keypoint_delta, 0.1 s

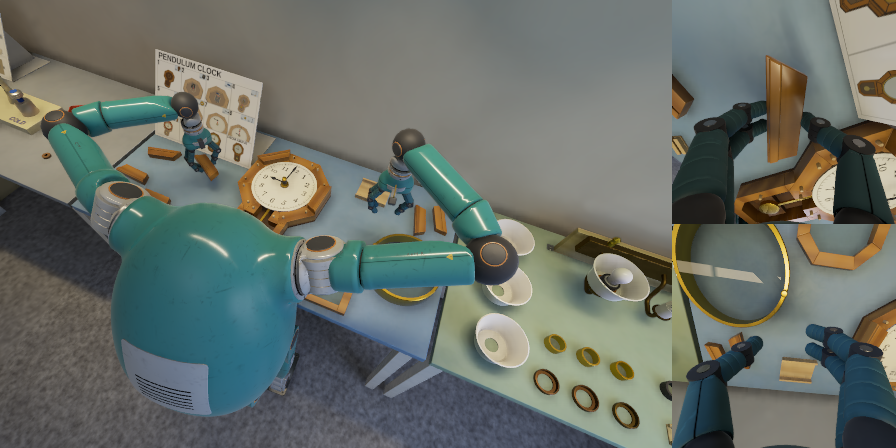R 197 707 549, -1 100 0, -98 0 20, 47, tips 0 -32 146, 12 32 147, -12 32 147. L -395 822 799, 0 100 0, 79 0 61, 31, tips 0 25 145, 12 -24 146, -12 -24 146. Base. Camera 907, 6 82 57, 100 -7 0

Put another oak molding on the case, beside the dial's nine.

R500500500504500499496500501t500499500i500501500m500501500 L547499507494500480505500522t500475490i500520493m500521493 B500500500
